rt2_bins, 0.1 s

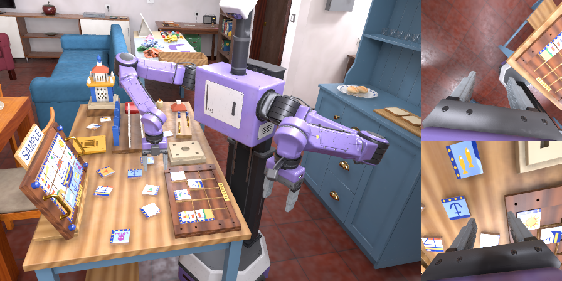R 383 -107 55, 0 1 -100, -84 54 0, 67. L 339 420 192, 0 0 -100, -4 -100 0, 67. Base. Camera 979 725 733, -65 -59 -48, -70 71 6

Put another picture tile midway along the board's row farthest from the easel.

0 137 116 126 128 128 128 74 128 128 128 128 128 128 73 128 128 128
